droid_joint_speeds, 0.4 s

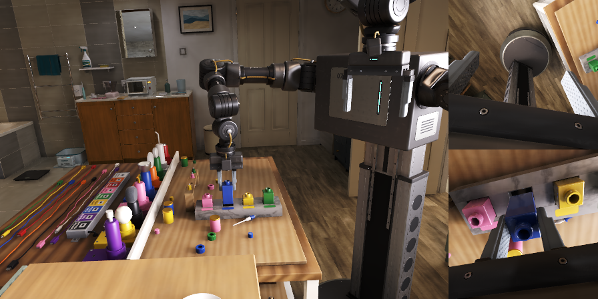R joints 98 33 -114 110 -69 -1 -73, 487 -237 113, 1 0 -100, -85 53 -1, 35. L joints 153 31 -118 126 -65 46 -164, 380 221 432, 0 0 -100, 23 -97 0, 110. Torso joints 763. Base. Camera 1038 647 580, -50 -81 -30, -84 54 -5

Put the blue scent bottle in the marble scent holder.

[-0.13, -0.02, -0.04, -0.07, 0.06, -0.10, -0.06, 1.00, 0.00, 0.01, 0.00, 0.00, 0.00, 0.00, 0.00, 0.00, 0.000, 0.000, 0.000, 0.000]
